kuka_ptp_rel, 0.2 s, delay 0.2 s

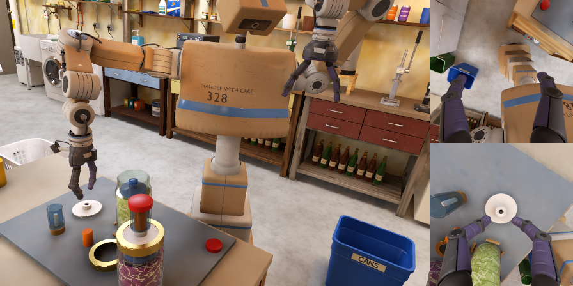R joints 111 53 -128 95 -68 10 -43, 389 -424 924, 0 0 -100, -99 13 0, 37, tips 0 -27 146, 0 27 147. L joints 161 23 -115 109 -77 62 -101, 282 200 1240, 0 0 -100, 0 -100 0, 126, tips 0 75 146, 0 -74 147. Torso joints 533. Base. Camera 1148 -75 1429, -92 2 -39, -2 100 9

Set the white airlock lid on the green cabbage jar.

R: PTP_REL {A1 -2.27, A2 -0.35, A3 -0.11, A4 -1.03, A5 1.80, A6 -0.97, A7 -0.33}
R: GRIP(37.6)
